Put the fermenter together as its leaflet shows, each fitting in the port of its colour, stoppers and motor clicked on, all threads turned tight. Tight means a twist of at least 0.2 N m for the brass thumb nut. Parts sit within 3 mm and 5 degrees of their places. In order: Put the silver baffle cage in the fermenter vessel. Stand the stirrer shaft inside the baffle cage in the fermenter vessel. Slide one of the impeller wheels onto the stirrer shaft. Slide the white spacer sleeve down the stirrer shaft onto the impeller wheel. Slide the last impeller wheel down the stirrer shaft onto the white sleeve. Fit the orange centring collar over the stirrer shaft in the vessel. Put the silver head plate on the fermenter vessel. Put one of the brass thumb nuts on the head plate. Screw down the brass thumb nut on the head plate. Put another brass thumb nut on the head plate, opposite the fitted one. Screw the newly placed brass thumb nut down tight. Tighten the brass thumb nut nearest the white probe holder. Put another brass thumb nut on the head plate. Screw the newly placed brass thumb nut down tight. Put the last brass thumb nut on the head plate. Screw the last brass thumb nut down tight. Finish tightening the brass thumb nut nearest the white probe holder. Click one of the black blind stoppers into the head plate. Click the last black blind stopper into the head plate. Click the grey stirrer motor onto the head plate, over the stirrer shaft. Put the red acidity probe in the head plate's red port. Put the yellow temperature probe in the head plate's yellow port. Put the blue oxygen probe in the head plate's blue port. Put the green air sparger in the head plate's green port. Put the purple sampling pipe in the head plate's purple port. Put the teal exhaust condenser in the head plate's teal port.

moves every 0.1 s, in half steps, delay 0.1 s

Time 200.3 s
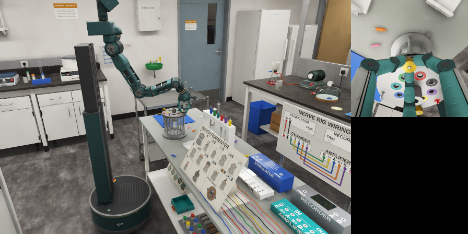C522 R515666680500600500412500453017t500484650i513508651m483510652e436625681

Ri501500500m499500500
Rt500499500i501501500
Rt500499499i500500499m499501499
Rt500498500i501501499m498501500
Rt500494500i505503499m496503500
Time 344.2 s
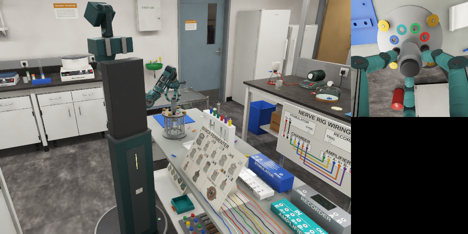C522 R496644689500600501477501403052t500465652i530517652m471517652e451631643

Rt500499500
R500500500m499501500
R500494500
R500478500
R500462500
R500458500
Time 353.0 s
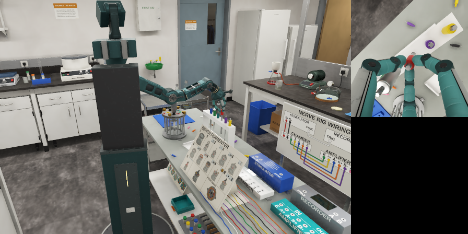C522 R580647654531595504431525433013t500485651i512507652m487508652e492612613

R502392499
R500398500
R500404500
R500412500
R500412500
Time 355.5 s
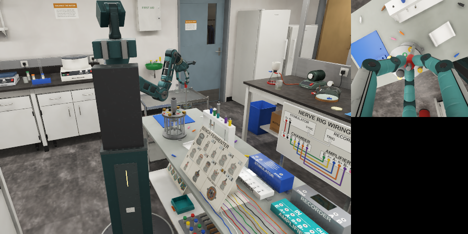C522 R513610677524596511452521415013t500485651i512507652m487508652e472618635

R438530523499488503500
R462526513
R485524505
R497518499501498502500
R500508500
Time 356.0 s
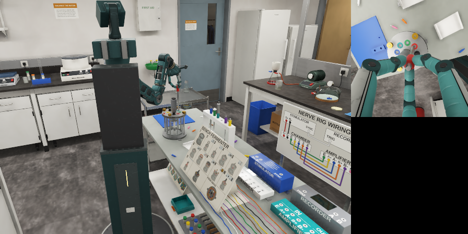C522 R504617681522597512456521412013t500485651i512507652m487508652e465624635

hold
hold
hold
R500506500
R501514497498500501500
R501520497496500502500
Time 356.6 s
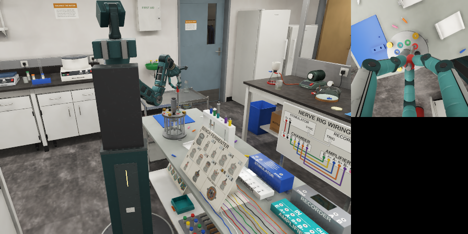C522 R504619681522597512457520412013t500485651i512507652m487508652e464625634

R500520500
R500518500
R500514500
R500512500
R500508500t500518490m525485481
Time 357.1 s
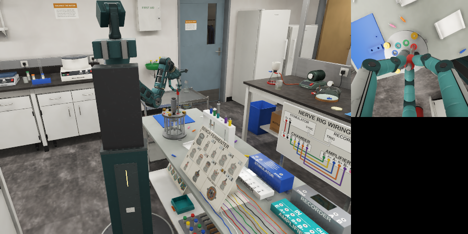C522 R504623681521597510457519412013t500485651i512507652m487508652e463627632

R500504500
hold
hold
hold
R499508498
R499522498
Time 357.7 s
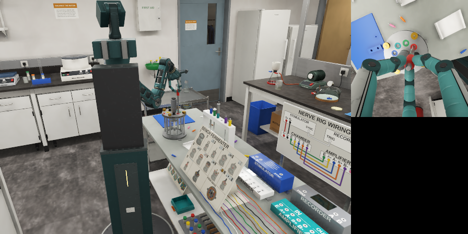C522 R504625681521597510457519412013t500485651i512507652m487508652e463628631

R500542500
R500560500
R498570501
R498572501
R500574500
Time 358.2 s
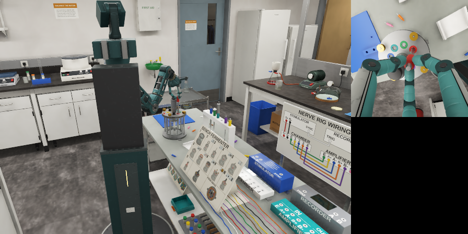C522 R504640681521597510457519412013t500485651i512507652m487508652e457636624

R499574498
R499572498
R500566500
R500550500
R500532500
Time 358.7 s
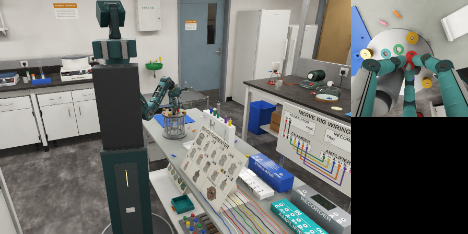C522 R504658681521597510457519412013t500485651i512507652m487508652e451643616

R500514500
hold
hold
Rt500514493i480489487m520488487
Rt500505498i493496496m507496496
Rt500499500i501500500m499500500
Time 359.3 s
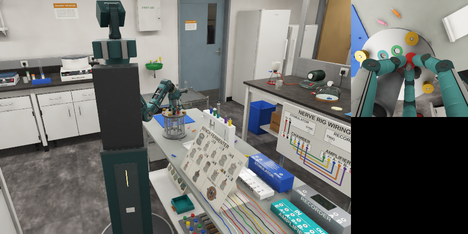C522 R504660681521597510457519412014t500485651i513507652m486508652e450643615

Rt500499500
Rt500498500i501501500m499501500
hold
Rt500500499
hold
R500496500
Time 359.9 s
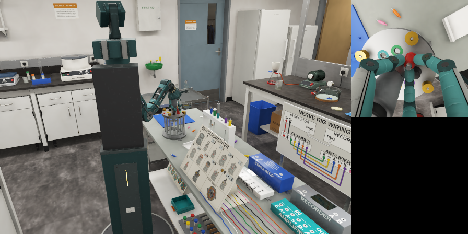C522 R504660681521597510457519412019t500482651i515509653m484509653e450643615

R500480500
R502462499
R506456495t500501500
R518460487500502500500t500500501i502501500m499500500
R544466472500504500500t500499501
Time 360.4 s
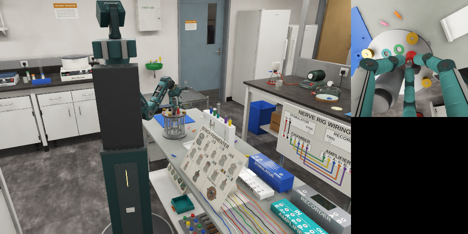C522 R505652680522597511457519412018t500483651i515509653m484509652e454641618

R570470460499504498500
R585474451501504497500
R592478446502504499500t500499501
R593482445502506499500
R595484444501504497500
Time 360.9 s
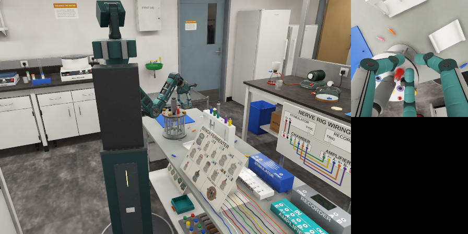C522 R525645668523597511453520414021t500481652i517510653m484509653e467636615

R595486444501504497500
R595490444501504497500
R593496445501502497500
R595502444503500496500
R595506444
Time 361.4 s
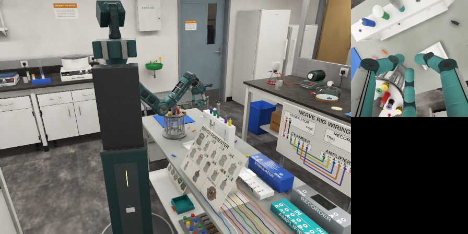C522 R550643653525596511451522415022t500481653i517510653m484509653e481629608

R595510444501500497500
R593514445500500496500
R593518445502498495500
R592522446
R586524448503498496500
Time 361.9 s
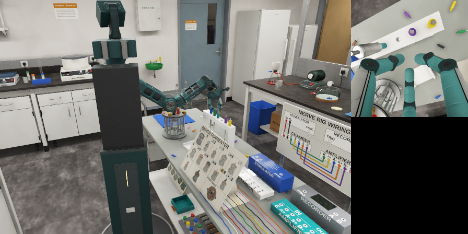C522 R576647639527596512453524415022t500481653i517510653m484509653e494617600

R571524458
R552524469501498497500
R526524485
R507522497
R501514502
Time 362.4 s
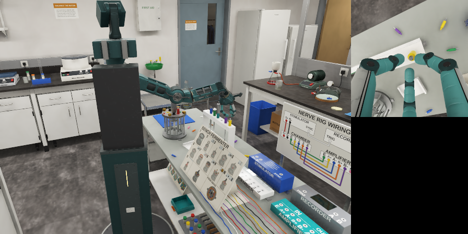C522 R590653630527595513454525415022t500481653i517510653m484509653e501606596

hold
hold
hold
R498508501t500498500i502501500m498501500
R498518501500498500500t500496500i503502500m496502500
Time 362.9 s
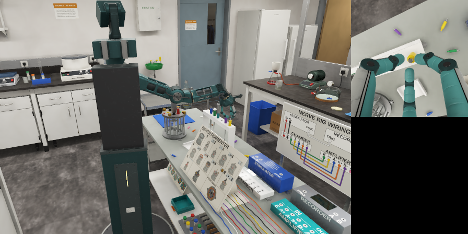C522 R590654630528595513454526415022t500481653i517510653m484509653e501606596

R498532501
R500538500
R500534500
R500522500
R500510500
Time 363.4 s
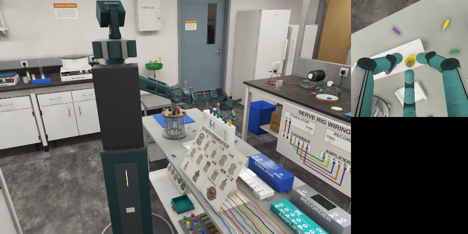C522 R590663630528595514455525414029t500477653i520511653m480512653e501605596

hold
hold
Rt500504500i497498500m503498500
Rt500506500i495497500m505497500
Rt500506500
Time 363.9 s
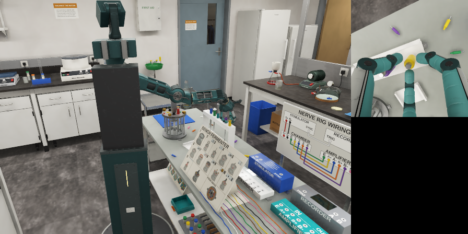C522 R590663630528595514455526415024t500480653i518510653m482510653e501605596

Rt500506500i495497500m505497500
Rt500506500i495497500m505497500
Rt500501499i499499499
Rt500508496i489494494m510494495
Rt500516491i480488487m519489487
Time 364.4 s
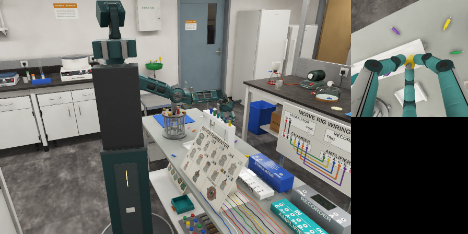C522 R590663630528595514455526415016t500484653i514508653m486508653e501605596

R500498500t500517491i479488487m520489487
R500480500i480489488m518489488
R500456500t500515492
R500426500
R500406500t500516492i479488487m519489487
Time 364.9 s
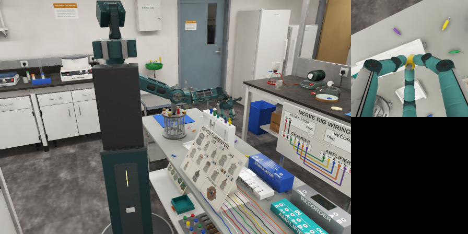C522 R590655630528595514455526414014t500486652i514508652m487508652e501606596

R500394500t500518490i477487484m522488485
R500396500t500520489i475485482m524486483
R496410502t500520488i474485481m525486482
R491432504499500503500
R473458513499500512500
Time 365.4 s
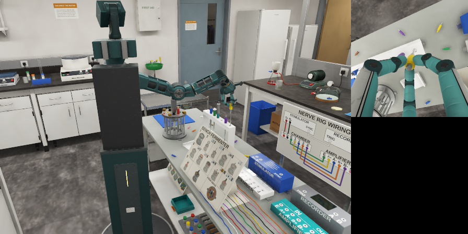C522 R589631631527595513455525415013t500486652i513508652m487508652e503600597

R451474523500500522500
R430476535498500529500
R416470542498502534500
R411464546496504533500
R412460548495504531500
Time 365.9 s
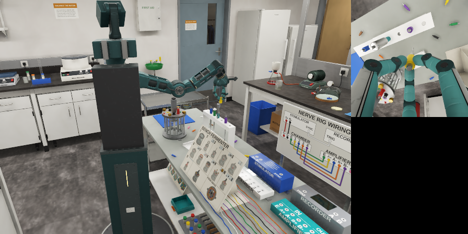C522 R570623639503599512449512415013t500486652i513508652m487508652e503598603

R416458551496502529500
R417456555495502527500
R419456558495502522500
R422456559495500518500
R423458561494496512500
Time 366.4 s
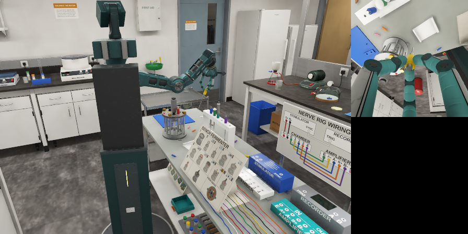C522 R548612654482598508446497416013t500486652i513508652m487508652e500595614

R424458565494490507500
R426460568496484500500
R428460572497480495500
R429462575499478489500
R430466577503478488500
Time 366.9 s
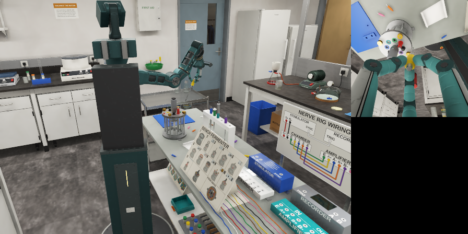C522 R529601672484599502459495409013t500486652i513508652m487508652e493591629

R428472578506480488500t500519489m526486481
R425478575508480489500
R421484571508480489500
R418490565507482488500
R412502562507484488500
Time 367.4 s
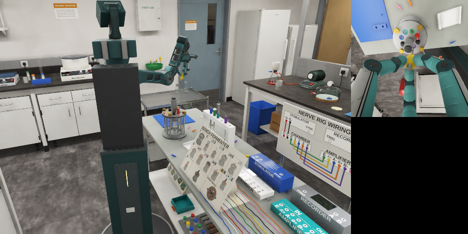C522 R509596692494600506476504403013t500486652i513508652m487507652e481592643

R409514556507486488500
R415528545509492487500
R427538532511496486500
R443550511509502487500
R455560490507508488500m526486481
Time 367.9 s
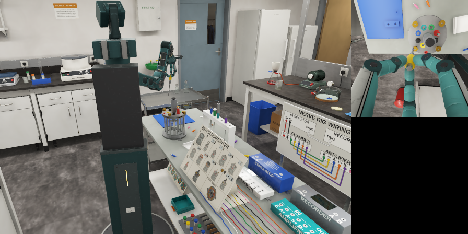C522 R488604702507599514483515403013t500486652i513508652m487507652e465607648

R471570467507514486500m526486481
R481574449503518488500m526486481
R491568443502520490500m526487481
R497554446499516494500t500519490m526487481
R499538465498510496500m526487481
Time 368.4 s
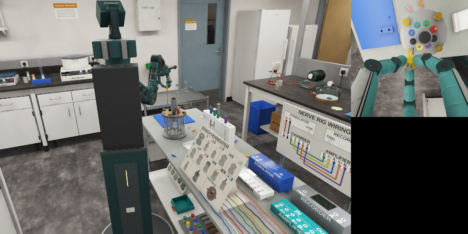C522 R484621691519597516471521407013t500486652i513508652m487507652e454628638

R501526484m526487481
R501514497m526487481
Rm526487481
R498500501499500498500m526487481
Rm526487481
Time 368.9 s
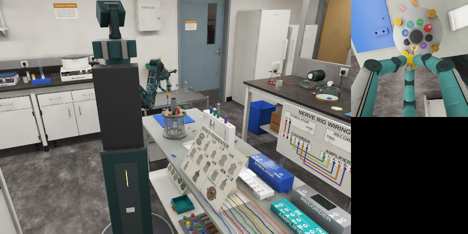C522 R484625689520597515469521407013t500486652i513508652m487507652e452630635

R499500498m526487481
Rm526487481
R500508500498500501500m526487481
R501516502m526487481
R501522502498500501500m526487481
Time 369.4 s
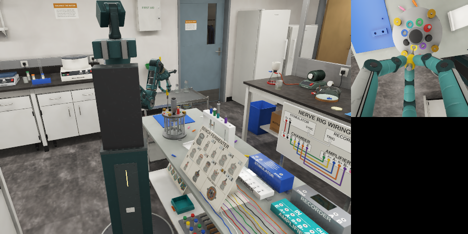C522 R484627689520597514469520407013t500486652i513508652m487507652e452631634

R500524500m526487481
R500532500i473485481m526487481
R500544500m526487481
R500564500m526487481
R500580500m527487481
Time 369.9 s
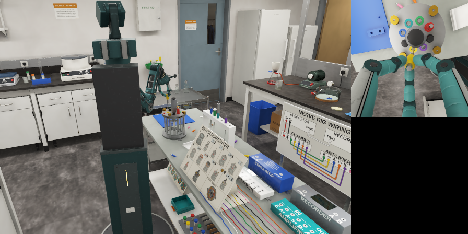C522 R484638689520597513469519407013t500486652i513508652m487507652e449637628

R500586500m527487481
R500582500m527487481
R497560499m527487481
R497536499m527487481
R500526500m527487481
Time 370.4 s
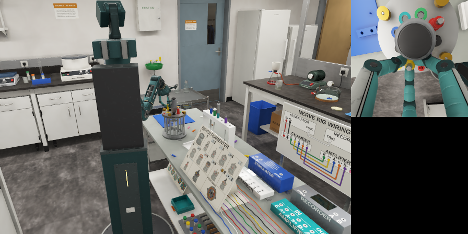C522 R484656689520597513469519407013t500486652i513508652m487507652e443644618

R500524500m527487481
R500520500m527487481
R500512500m527487481
R500504500m527487481
Rm527487481
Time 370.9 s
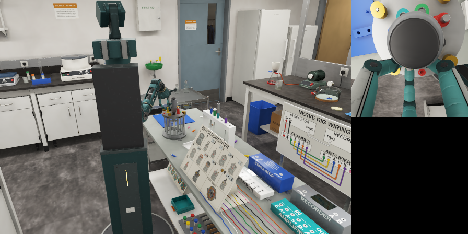C522 R484660689520597514469519407013t500486652i513508652m487508652e442645616

Rm527487481
Rm527487481
R500500500t500514493i479488487m521490487
Rt500505498i492496497m508496497
Rt500499500i501500500m499500500
Rt500499500
Rt500499499i501501499m499501499
Rt500498499i501501499m499501499
hold
Rt500499500
hold
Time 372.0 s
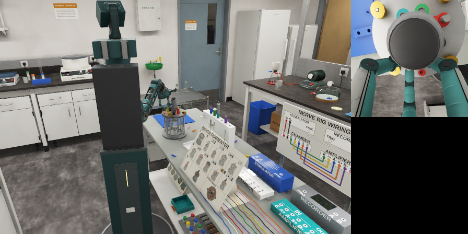C522 R484660689520597514469519407020t500482652i516509652m484509652e442645616

Rt500499500
R500496500t500499501m499500501
R500480500
R498464501
R492458502498498501500
R480464505498492501500
R455474512500482500500
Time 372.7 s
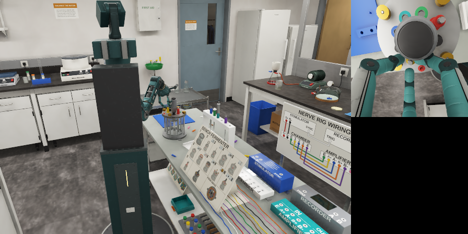C522 R483653689520597513470519406021t500481653i516509652m483510653e444643620

R429486518500474500500
R410492520500466500500
R403492524498462501500
R401492525498462501500
R401490525499462503500
